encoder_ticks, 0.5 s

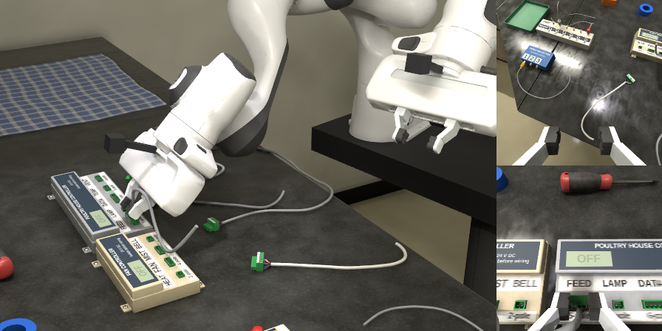R joints 6 61 15 61 -66 29 -109, 908 -149 51, 70 -14 -70, -20 -98 0, 18. L joints -36 2 49 129 -70 19 -95, 650 200 201, 70 12 -71, 18 -98 0, 38. Camera 1434 773 598, -58 -70 -42, -76 65 -2
2114,2739,2215,2740,1298,2381,810,18,1642,2074,2611,3514,1254,2266,966,38

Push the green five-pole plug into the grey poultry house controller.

2103,2616,2221,2896,1279,2383,871,22,1642,2074,2611,3514,1253,2266,966,38
